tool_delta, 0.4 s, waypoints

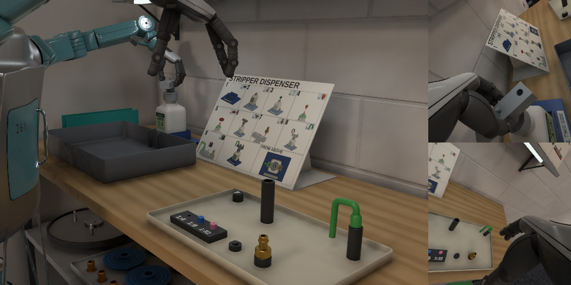R -36 47 694, 0 100 0, 100 0 10, 96, tips 15 -12 123, 21 106 124, 4 106 125. L -157 159 1593, 0 100 0, -97 0 26, 28, tips 16 -24 125, 24 -68 125, 6 -67 125. Base. Camera 381, 0 23 97, 100 -1 0

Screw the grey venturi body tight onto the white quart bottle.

R500500500 L501500499500500523485t502474492i498512496m500512495 B500500500
